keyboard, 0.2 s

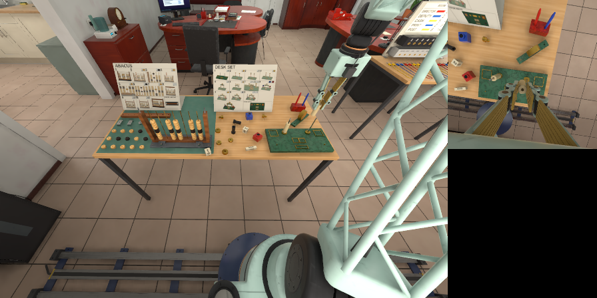R 494 464 660, -2 100 1, 100 2 1, 23. Base. Camera 1447, 0 79 62, 100 0 0

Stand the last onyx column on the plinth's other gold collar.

> d16 r4 s7 x10
